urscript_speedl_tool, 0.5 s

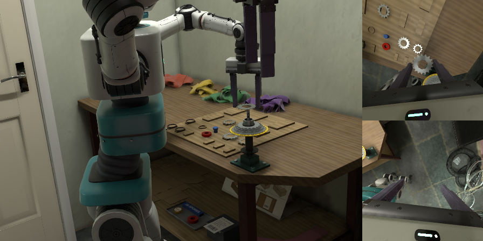R 140 190 884, 0 100 0, 6 0 -100, 128. L 196 475 1539, 0 100 1, 91 1 -41, 72. Base. Camera 650, -3 32 95, 100 8 0

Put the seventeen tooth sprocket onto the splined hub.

speedl(in_tool([0.000, 0.000, 0.000, 0.00, 0.00, 0.00]), a=5) # right
rq_move(0) # right
speedl(in_tool([-0.192, 0.068, -0.085, 0.00, 0.00, 0.00]), a=5) # left
rq_move(130) # left
set_base([0.000, 0.000, 0.000])
